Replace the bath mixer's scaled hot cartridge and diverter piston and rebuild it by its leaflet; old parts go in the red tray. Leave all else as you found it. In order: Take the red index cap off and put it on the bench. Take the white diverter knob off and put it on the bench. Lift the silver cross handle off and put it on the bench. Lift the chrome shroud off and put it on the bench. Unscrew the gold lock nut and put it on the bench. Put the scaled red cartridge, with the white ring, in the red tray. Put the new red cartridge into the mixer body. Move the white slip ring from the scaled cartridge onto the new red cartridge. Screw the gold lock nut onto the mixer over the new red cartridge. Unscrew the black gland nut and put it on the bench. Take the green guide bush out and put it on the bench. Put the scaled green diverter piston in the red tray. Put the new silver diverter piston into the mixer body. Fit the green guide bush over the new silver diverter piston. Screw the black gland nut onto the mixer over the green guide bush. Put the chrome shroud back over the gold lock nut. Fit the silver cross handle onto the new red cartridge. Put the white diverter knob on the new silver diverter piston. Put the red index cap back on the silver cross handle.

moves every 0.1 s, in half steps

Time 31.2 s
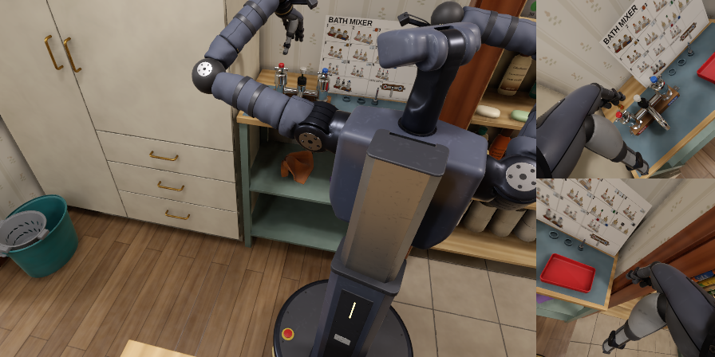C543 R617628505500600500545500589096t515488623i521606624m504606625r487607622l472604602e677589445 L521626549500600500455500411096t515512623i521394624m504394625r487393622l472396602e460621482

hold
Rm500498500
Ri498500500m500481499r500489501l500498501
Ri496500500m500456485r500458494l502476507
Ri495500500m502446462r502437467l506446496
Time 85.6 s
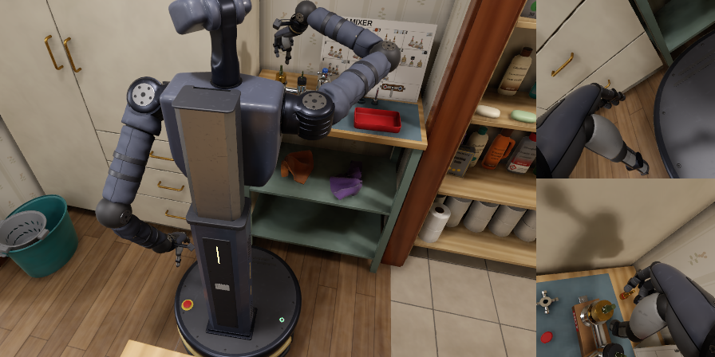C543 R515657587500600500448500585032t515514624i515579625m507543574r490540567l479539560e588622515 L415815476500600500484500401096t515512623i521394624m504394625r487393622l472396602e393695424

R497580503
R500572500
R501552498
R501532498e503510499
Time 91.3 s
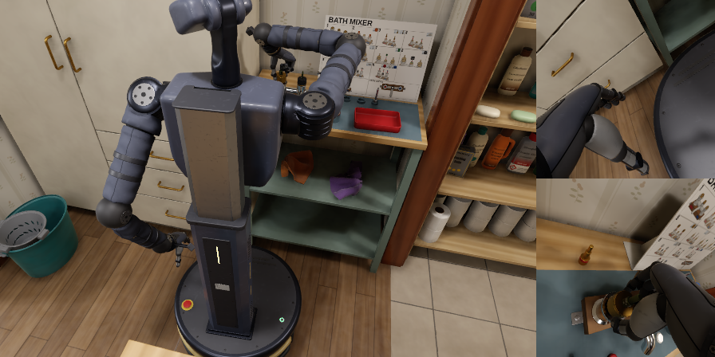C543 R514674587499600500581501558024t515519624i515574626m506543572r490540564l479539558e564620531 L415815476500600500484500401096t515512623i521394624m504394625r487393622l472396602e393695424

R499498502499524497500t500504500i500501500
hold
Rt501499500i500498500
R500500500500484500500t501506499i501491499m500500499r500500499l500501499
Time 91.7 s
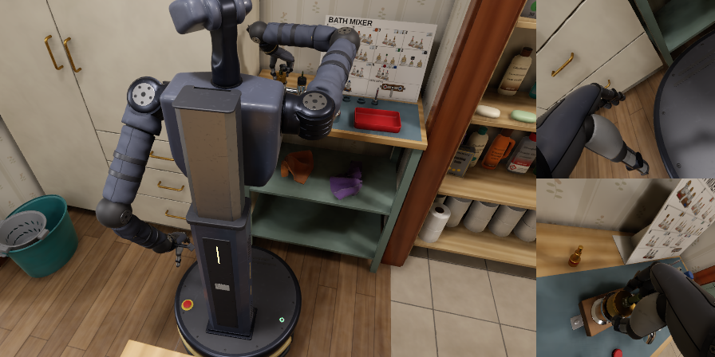C543 R514674587500600500587500549023t515521624i515575626m506543574r490541566l479539560e560618532 L415815476500600500484500401096t515512623i521394624m504394625r487393622l472396602e393695424

R499500502500458500500t501514497i501484497m500500497r500500497l501500497
R499500502500430500500t501518496i502481495m500500497l501500497
R500498500500408500500t500511498i502488498m500500497r500500497l501500497
R500498500500396500500t500511498i502489498m500500497r500500497l501500497
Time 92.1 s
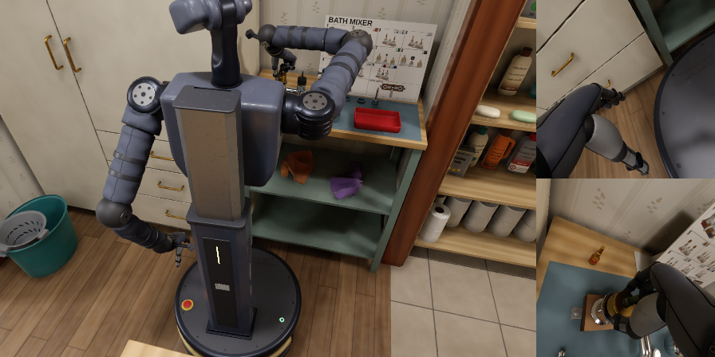C543 R514674587500600500563500578020t516522624i515572625m506544571r490541563l479539557e572618527 L415815476500600500484500401096t515512623i521394624m504394625r487393622l472396602e393695424

R498498499500394500500m500500497
R498498499500396500500m500500497r500501497l500500498
R498500499500400500500e552522458
R498500499502404501500m500500497r500501497l500501498
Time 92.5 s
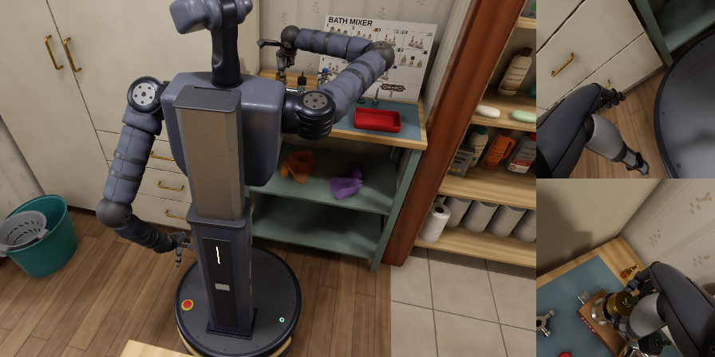C543 R514674587500600499482501598021t516522624i515573625m506544568r490541559l479539554e586623517 L415815476500600500484500401096t515512623i521394624m504394625r487393622l472396602e393695424

R498500499502410501500
R497500501502412501500t499512498m500500497r500501498l500501498
R497500501500414500500
R498500499500414500500t499513497i501488497m501501497r500501499l500501499e486518516
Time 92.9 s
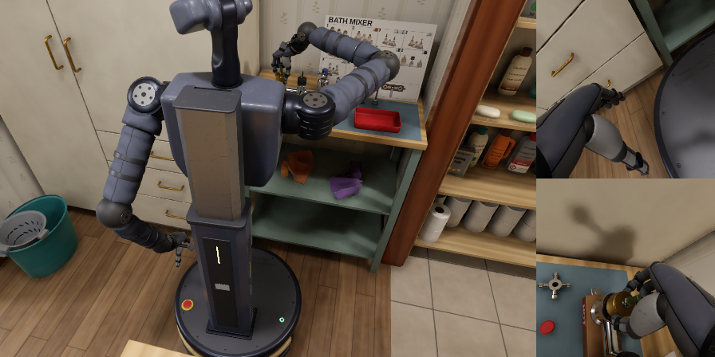C543 R514674587500600500426500567021t516522624i515572625m506544565r490542557l478540552e589629516 L415815476500600500484500401096t515512623i521394624m504394625r487393622l472396602e393695424

R498500499500410500500i501489498r500501499
R498500499502404501500t500515497i502488498l500501499
R498500499502398501500
R498500499500394500500t500516496i502486497e422508558
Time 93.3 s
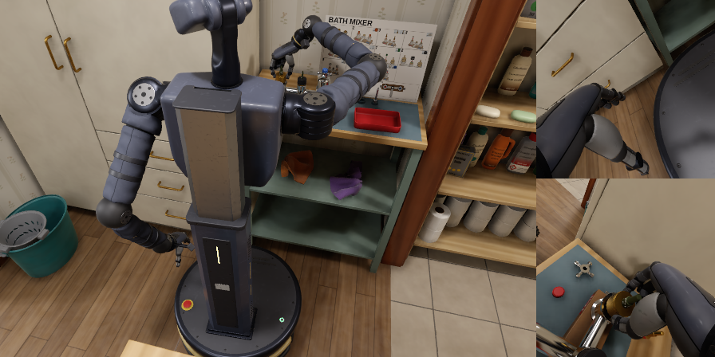C543 R515674587500600500400499504021t516522624i516572625m507545563r490543556l478542551e580635523 L415815476500600500484500401096t515512623i521394624m504394625r487393622l472396602e393695424

R498500499501400498500t500518496i502484496
R498500499501416498500
R498500499499438497500t499511498i501490498
R498498499499468497500t500502500i500499500
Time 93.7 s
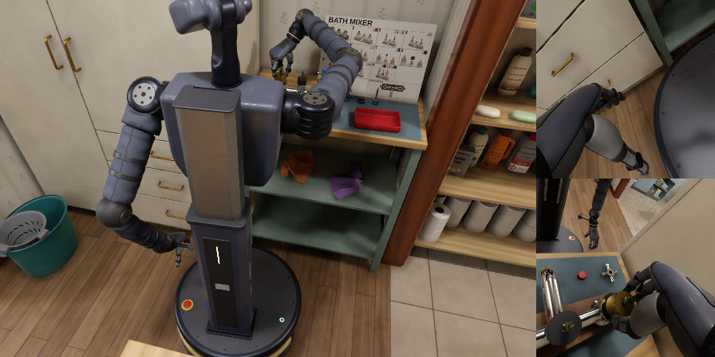C543 R514674587499600500416499446021t516522624i516572625m507545563r490543556l478542550e564634533 L415815476500600500484500401096t515512623i521394624m504394625r487393622l472396602e393695424

Rt500499500i500502500
Rt499498500i500503500
R501500498t499497500i500504500
hold
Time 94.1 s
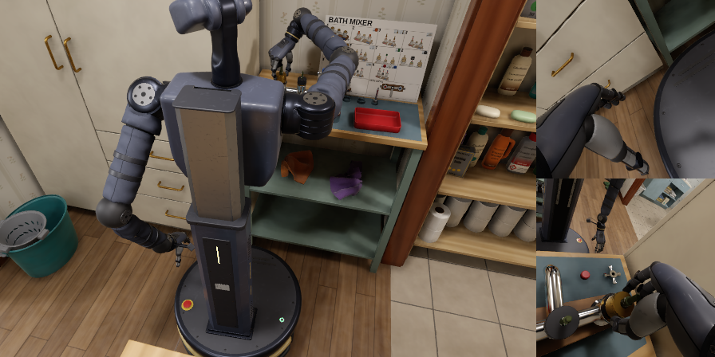C543 R514673587500600500418500442026t516518625i516575625m507545563r490543556l478542550e563634534 L415815476500600500484500401096t515512623i521394624m504394625r487393622l472396602e393695424

hold
hold
hold
hold
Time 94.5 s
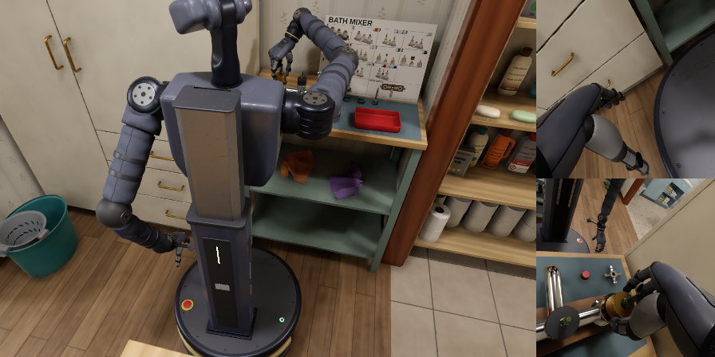C543 R514674587500600500418500442028t516517625i516577625m507545563r490543556l478542550e563634534 L415815476500600500484500401096t515512623i521394624m504394625r487393622l472396602e393695424

R500500500500526500500
R500500500500554500500e556502472
R503500499500580500500
R503500499500598500500
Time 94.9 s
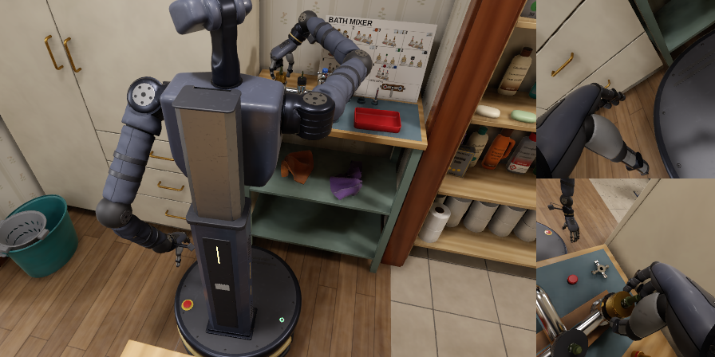C543 R514674587501600500401501483028t516517625i516577625m507545563r490543556l478542550e573634529 L415815476500600500484500401096t515512623i521394624m504394625r487393622l472396602e393695424

R501498498501604503500e584484437
R499498497501602503500
R499498497501596503500e550458451
R498498499502588501500
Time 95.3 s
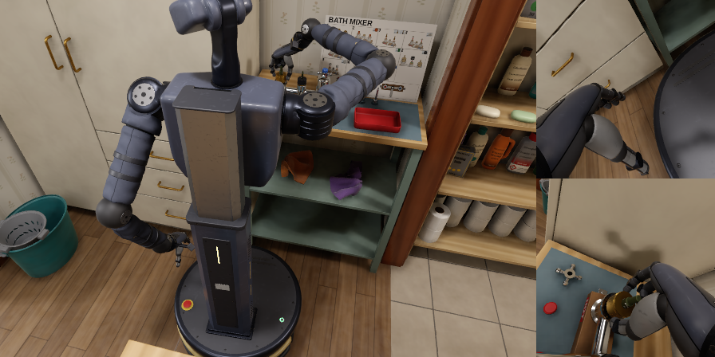C543 R514674587500600499415500553028t516517625i516577625m507545563r490543556l478542550e587629517 L415815476500600500484500401096t515512623i521394624m504394625r487393622l472396602e393695424

R498498499502582501500
R498500499502580501500
R498500499502580501500e488446498
R498500499500584500500
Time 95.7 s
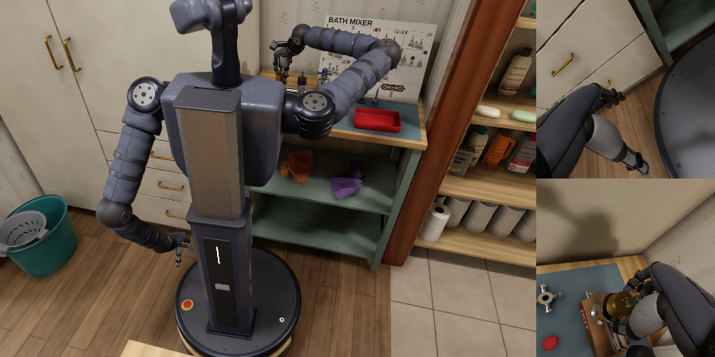C543 R514674587500600500453500588028t516517625i516577625m507545563r490543556l478542550e588619514 L415815476500600500484500401096t515512623i521394624m504394625r487393622l472396602e393695424

R498498499500588500500e463456522
R496498499501594498500
R497498501501602498500
R497500501501606498500e420472549
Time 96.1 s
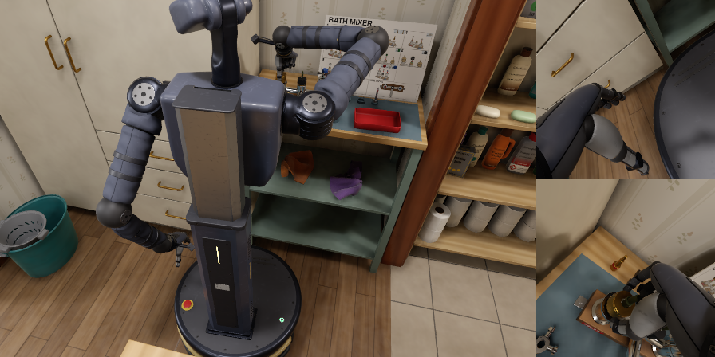C543 R514674587498600499530501596028t516517625i516577625m507545563r490543556l478542550e579612520 L415815476500600500484500401096t515512623i521394624m504394625r487393622l472396602e393695424

R497500501501608498500
R497498501501602498500t499506500i499495500m499499512r500497510l501497509
R497498501499584497500
R500500500499560497500t499506500i499495500e445500526
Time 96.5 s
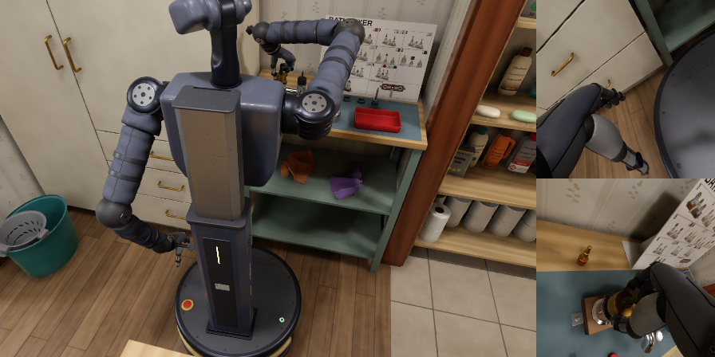C543 R514673587499600500579501561023t515521625i515574626m506543572r490540564l479539558e562610529 L415815476500600500484500401096t515512623i521394624m504394625r487393622l472396602e393695424

R500500500499532497500t500501500i500498500
Rt501507499i501492499m500500499l500501500
Rt502513497i502486497m500500497r500500497l500501498
R500500500501490498500t502514497i501485497l501500497
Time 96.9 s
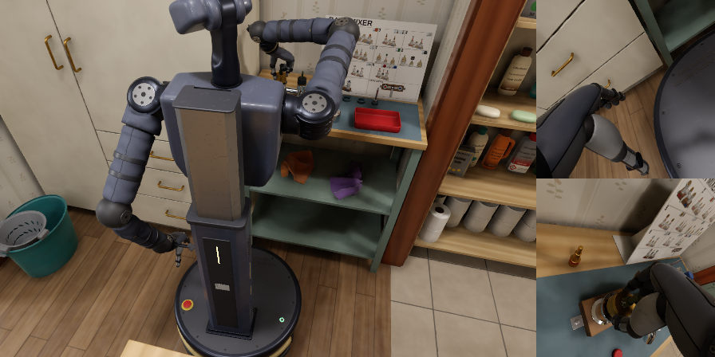C543 R514674587500600500587500550021t515522625i515573626m506544572r490540564l479539558e558610531 L415815476500600500484500401096t515512623i521394624m504394625r487393622l472396602e393695424

R500500500500466500500t502514497i501485497m500500497r500500497l501501497
R500498500500438500500m500500497r500500497
R500498500500414500500m500500497r500500497l500500498e569498464
R500500500500400500500t500514497m500500497r500500497l500500498
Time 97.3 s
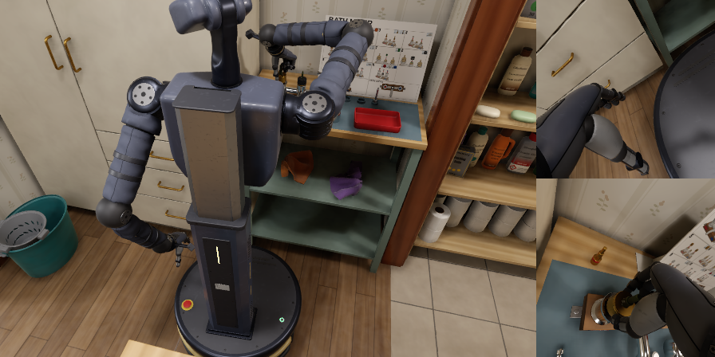C543 R514674587500600500552500586021t516522625i514573625m506544569r490540561l479540555e568610526 L415815476500600500484500401096t515512623i521394624m504394625r487393622l472396602e393695424

R500500500500394500500e582514449
R500500500502396501500m500500497r500501497l500501498
R498500499502404501500t500515497i503485497m500500497l500501498
R498500499500410500500t500514497i503486497m500500497l500501498e543514466
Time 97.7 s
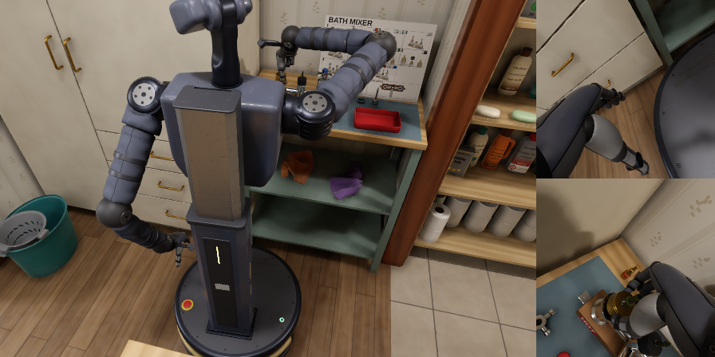C543 R514674587500600500480500598021t516523625i515573626m506544565r490541557l479541552e584614517 L415815476500600500484500401096t515512623i521394624m504394625r487393622l472396602e393695424

R497500501500414500500i502486497m500500497r499501499
R497500501500418500500t500514497m500501498l500501499
R497500501499420502500t500515497r500501499
R497500501502418501500t500517496i502484496r500502499e505562510
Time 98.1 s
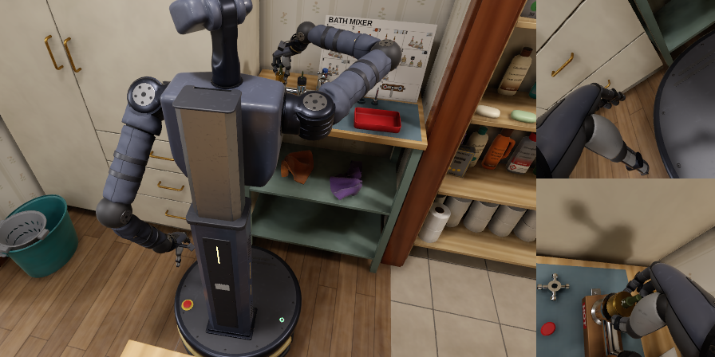C543 R514674587500600499428500570021t516522625i515572625m506545563r490542556l478542551e588620514 L415815476500600500484500401096t515512623i521394624m504394625r487393622l472396602e393695424

R498500499502418501500t501519495i503482496
R500500500500412500500t501521494i503481495
R498500499500404500500
R498500499500398500500t500520495
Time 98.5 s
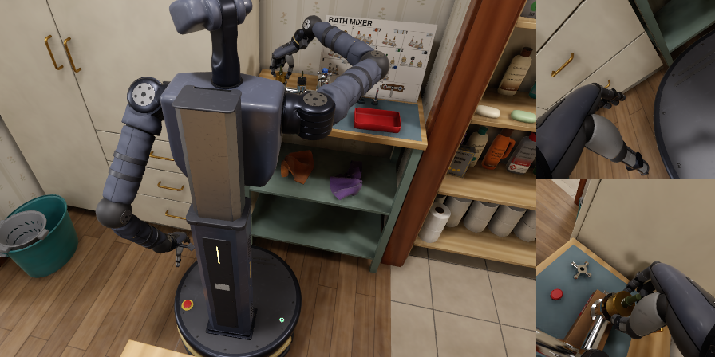C543 R515674587499600500401499510021t516522624i515572625m506545563r490543556l478542551e583631521 L415815476500600500484500401096t515512623i521394624m504394625r487393622l472396602e393695424

R498500499501394498500e418512563
R496500499501400498500
R496500499499418497500
R498500499498444499500t499510498i501491498
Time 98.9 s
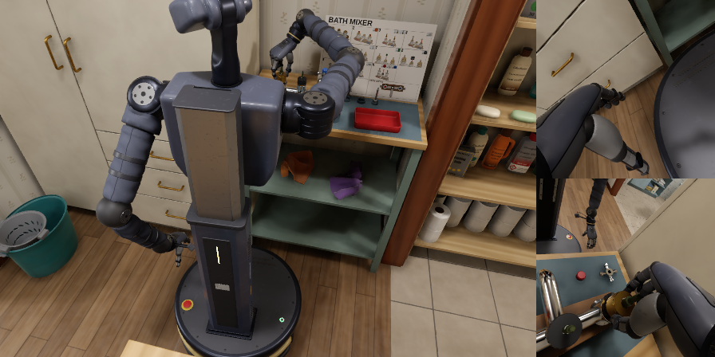C543 R514674587499600500415499448021t517522624i515572625m506545563r490543556l478542551e567633532 L415815476500600500484500401096t515512623i521394624m504394625r487393622l472396602e393694424

R498498499499474497500t499500500i500501500
Rt499499500i500502500
Rt499498500i500503500
Rt500497500i500504500
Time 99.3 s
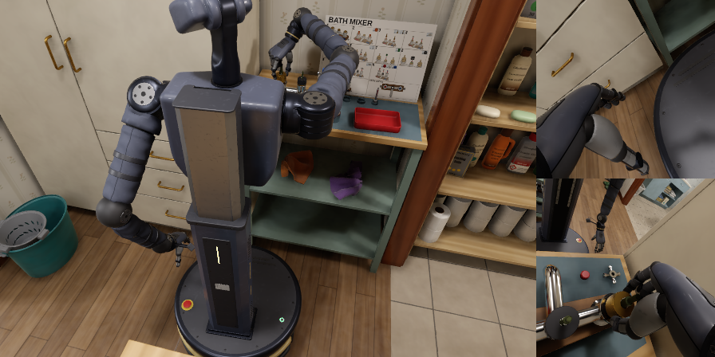C543 R514673587499600500418500442025t517519625i515574625m506545563r490543556l478542551e563633533 L415815476500600500484500401096t515512623i521394624m504394625r487393622l472396602e393694424

Ri500503500
Rt500498500
hold
hold
hold
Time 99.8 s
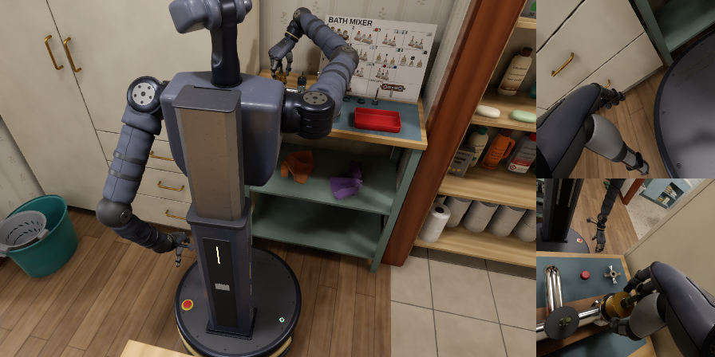C543 R514673587500600500418500442029t516517625i515577625m506545563r490543556l478542551e563633534 L415815476500600500484500401096t515512623i521394624m504394625r487393622l472396602e393694424

R501500498500514500500
R501500498500538500500e543496478
R502500501500566500500
R502498501500590500500
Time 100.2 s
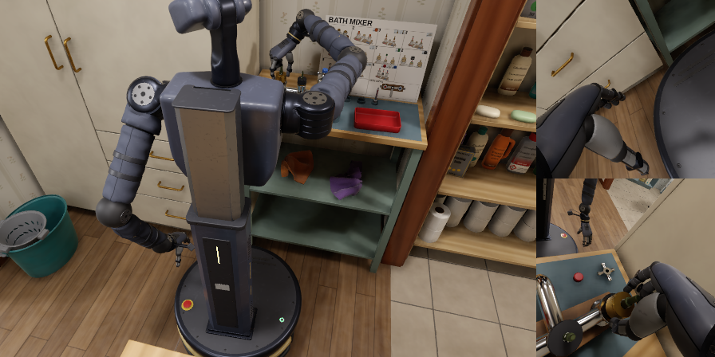C543 R514673587501600500409501459029t516517625i515577625m506545563r490543556l478542551e570632530 L415815476500600500484500401096t515512623i521394624m504394625r487393622l472396602e393694424

R501500498501602503500e588492439
R501500498501604503500
R501498498501598503500e555460449
R498498499501590503500
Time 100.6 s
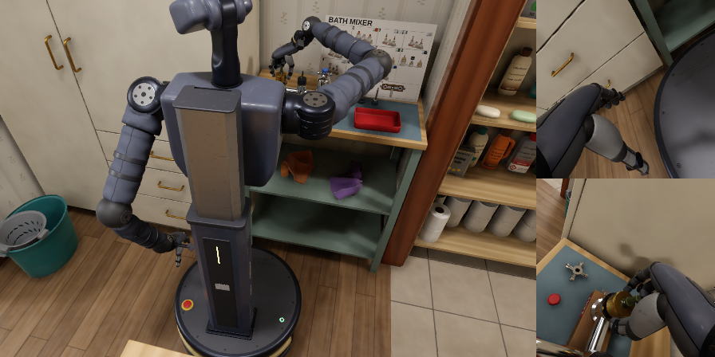C543 R515674587500600500405501531029t516517625i515577625m506545563r490543556l478542551e586628518 L415815476500600500484500401096t515512623i521394624m504394625r487393622l472396602e393695424

R498498499502586501500e518442470
R498500499500582500500
R498498499502580501500
R498500499502580501500e488472504
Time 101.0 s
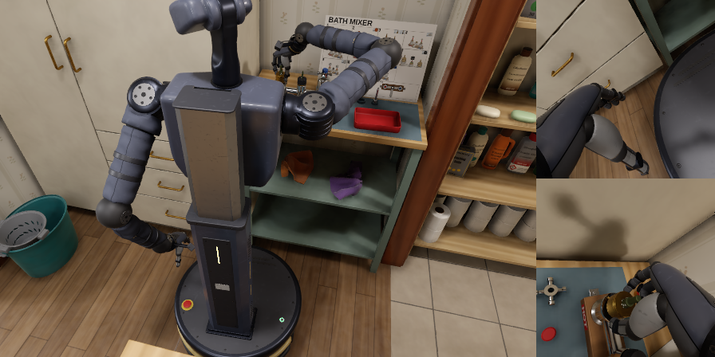C543 R514674587500600499441501580029t516517625i515577625m506545563r490543556l478542551e588617514 L415815476500600500484500401096t515512623i521394624m504394625r487393622l472396602e393695424

R498500499500588500500e479494520
R497500501500596500500
R499498502501602498500
R497498501501604498500
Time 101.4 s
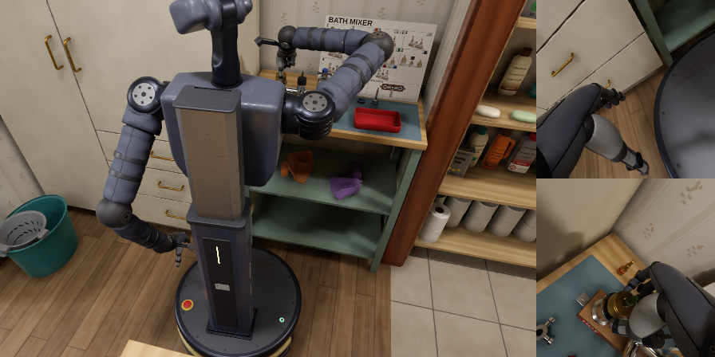C543 R514674587499600499512501599029t516517625i515577625m506545563r490543556l478542551e581615520 L415815476500600500484500401096t515512623i521394624m504394625r487393622l472396602e393695424

R497498501501606498500e415480554
R499500502499606497500t498504500i500497500m500498511r500497510l501497509e406472549
R499498502499592496500t498506500i500495500
R498498499499574496500t499506500i500495500
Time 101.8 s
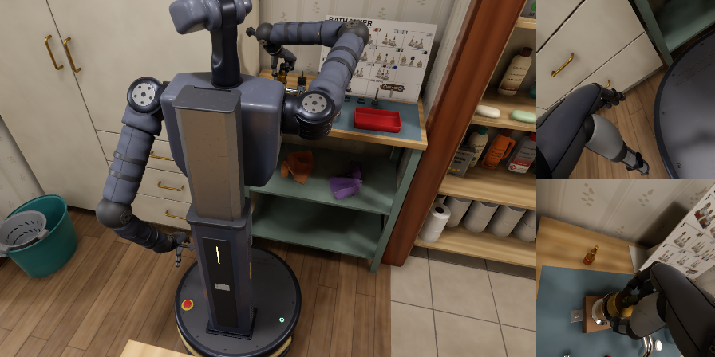C543 R514673587499600500576501565024t515520625i515574625m506543572r490540564l479539558e564611529 L415815476500600500484500401096t515512623i521394624m504394625r487393622l472396602e393695424

R500500500501544498500t500505500i501500500m500501503
R500500500t500502500i500497500
Rt502509498i501490498m500500499r500500499l500500498
Rt502515496i501483496m500500497r500500497
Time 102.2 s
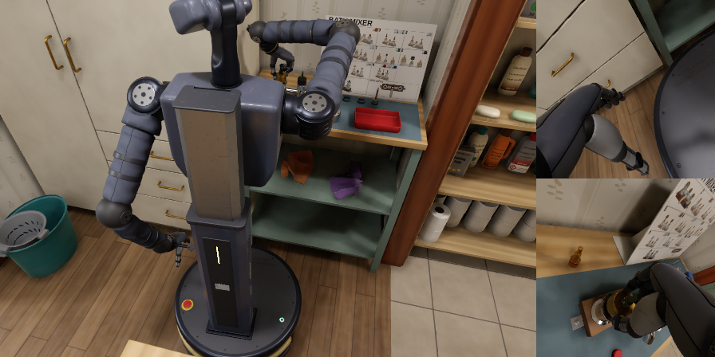C543 R514673587500600501587500549022t514522625i515574626m506544574r490540566l479539560e559611531 L415815476500600500484500401096t515512623i521394624m504394625r487393622l472396602e393695424

R500500500498498499500t502513497i501486497l501500497
R500500500498476499500m500500497r500500497
R500500500500450500500m500500497r500500497l501501497e539490479
R500498500502424501500m500500497r500500497
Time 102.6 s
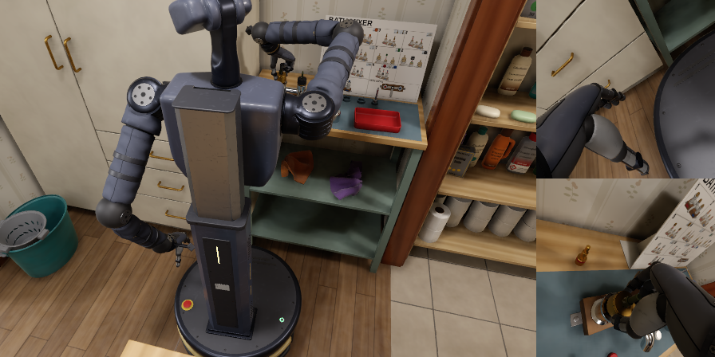C543 R514673587500600500580500560020t516523624i515573625m506544571r490540562l479539557e563611529 L415815476500600500484500401096t515512623i521394624m504394625r487393622l472396602e393695424

R500500500500404500500
R499500502500396500500t500513497i502488498m500500497r500501497l500500498e582510451
R500500500500394500500
R498500499500398500500t500515496i503486497m500500497r500501497l500500498
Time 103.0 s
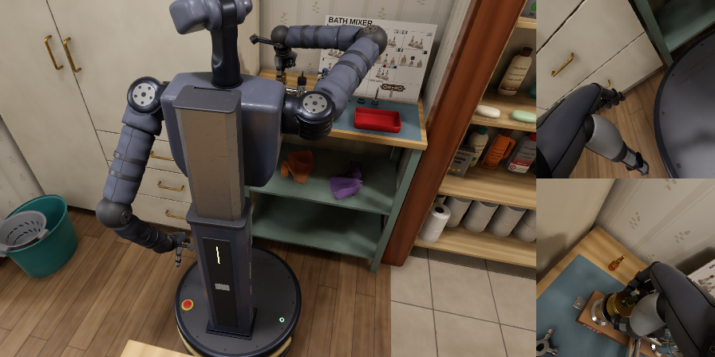C543 R514673587500600500513500599021t516522624i515573625m506544567r490541558l479540553e580613520 L415815476500600500484500401096t515512623i521394624m504394625r487393622l472396602e393695424

R497500501500404500500t499513497i502487497m500500497l500501498e551518462
R497500501501410503500i502487498r500501498
R498500499501416503500i501488498m500501498l500501499
R498500499500420500500r499502499l500501499
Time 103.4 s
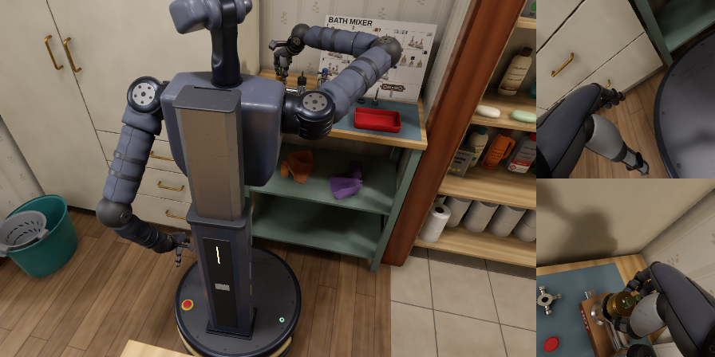C543 R514673587500600500449500586021t514522624i515572625m506544564r490542556l478541551e588618514 L415815476500600500484500401096t515512623i521394624m504394625r487393622l472396602e393694424

R497500501501418498500t501513498e503554509
R497500501500416500500
R500500500500410500500t501516496i502487497
R500500500500404500500t501518496i503485497
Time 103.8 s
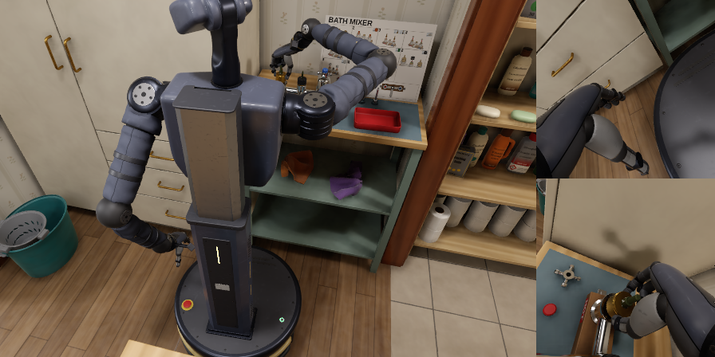C543 R514673587500600500408500540021t515522624i515572625m506545563r490543556l478542551e586629518 L415815476500600500484500401096t515512623i521394624m504394625r487393622l472396602e393695424

R498500499500398500500t501519495i503483496
R498500499500394500500t500519495e420514562
R498500499501400498500
R496500499501416498500
